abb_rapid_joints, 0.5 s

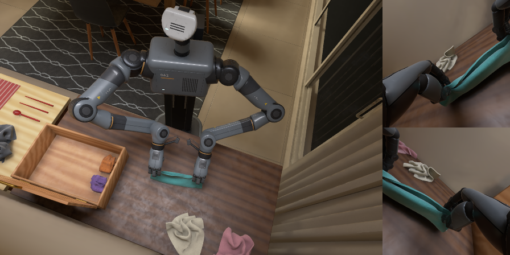R joints 80 52 -119 131 9 -82 131, 489 -75 879, 20 -3 -98, 97 -11 21, 2, tips 19 43 121, 25 61 125, 6 61 125, -13 53 121. L joints 30 65 -71 130 -4 -63 86, 510 120 879, 19 -3 -98, -97 12 -20, 0, tips 18 -43 121, 25 -59 125, 6 -58 124, -13 -53 121. Torso joints 683. Base. Camera 836 20 2074, -45 4 -89, -5 100 8
T_ROB_R: MoveAbsJ [80.0,52.4,-118.7,131.0,9.0,-81.8,130.7], vmax, fine, tool0;
T_ROB_R: g_MoveTo 1.9;
T_ROB_R: Set_thumb [18.6,42.9,120.6];
T_ROB_R: Set_index [24.8,61.3,125.3];
T_ROB_R: Set_middle [5.6,61.2,124.9];
T_ROB_R: Set_ring [-13.1,53.1,121.3];
T_ROB_L: MoveAbsJ [29.5,64.5,-70.5,129.6,-4.1,-62.8,86.3], vmax, fine, tool0;
T_ROB_L: g_MoveTo 0.0;
T_ROB_L: Set_thumb [17.7,-42.5,121.1];
T_ROB_L: Set_index [24.6,-59.1,124.7];
T_ROB_L: Set_middle [5.6,-57.8,123.8];
T_ROB_L: Set_ring [-13.1,-53.2,120.9];
Set_torso [682.8];
Set_base [0.0,0.0,0.0];

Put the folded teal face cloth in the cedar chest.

T_ROB_R: MoveAbsJ [88.0,61.1,-114.8,136.8,18.5,-75.7,122.7], vmax, fine, tool0;
T_ROB_R: g_MoveTo 0.0;
T_ROB_R: Set_thumb [20.6,64.9,109.6];
T_ROB_R: Set_index [22.8,41.0,117.1];
T_ROB_R: Set_middle [5.6,50.7,120.3];
T_ROB_R: Set_ring [-13.3,53.8,121.3];
T_ROB_L: MoveAbsJ [37.6,66.8,-67.3,136.0,9.5,-70.9,84.3], vmax, fine, tool0;
T_ROB_L: Set_thumb [20.8,-66.4,109.0];
T_ROB_L: Set_index [22.6,-40.2,116.7];
T_ROB_L: Set_middle [5.6,-50.4,120.6];
T_ROB_L: Set_ring [-13.3,-52.9,120.8];
Set_torso [681.3];
